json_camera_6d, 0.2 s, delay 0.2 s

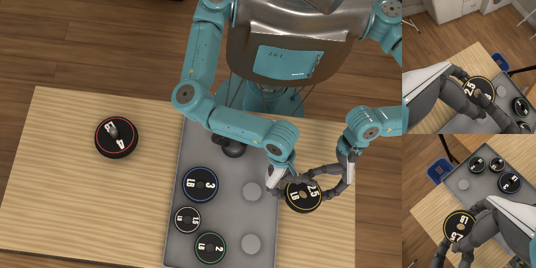R 256 146 1148, 74 42 54, -68 40 62, 86, tips 15 -3 124, 21 97 126, 4 99 125. L 309 140 1157, -77 48 42, -64 -59 -49, 86, tips 15 3 124, 22 -97 125, 4 -99 125. Base. Camera 1313, 1 -35 -94
{"right": {"position": [0.256, 0.146, 1.148], "rotation": [-0.042, 0.817, -0.575, -0.677, 0.401, 0.618], "gripper": 0.086, "thumb": [0.015, -0.003, 0.124], "index": [0.021, 0.097, 0.126], "middle": [0.004, 0.099, 0.125]}, "left": {"position": [0.309, 0.140, 1.157], "rotation": [-0.014, 0.648, -0.761, -0.639, -0.591, -0.492], "gripper": 0.086, "thumb": [0.015, 0.003, 0.124], "index": [0.022, -0.097, 0.125], "middle": [0.004, -0.099, 0.125]}, "base": [0.000, 0.000, 0.000]}

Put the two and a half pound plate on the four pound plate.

{"right": {"position": [0.273, 0.143, 1.146], "rotation": [-0.028, 0.814, -0.580, -0.632, 0.435, 0.641], "gripper": 0.071, "thumb": [0.015, -0.003, 0.124], "index": [0.020, 0.085, 0.127], "middle": [0.006, 0.067, 0.121]}, "left": {"position": [0.293, 0.134, 1.154], "rotation": [-0.024, 0.639, -0.769, -0.589, -0.630, -0.505], "gripper": 0.071, "thumb": [0.015, 0.003, 0.125], "index": [0.019, -0.080, 0.126], "middle": [0.007, -0.070, 0.122]}, "base": [-0.004, -0.012, -0.023]}
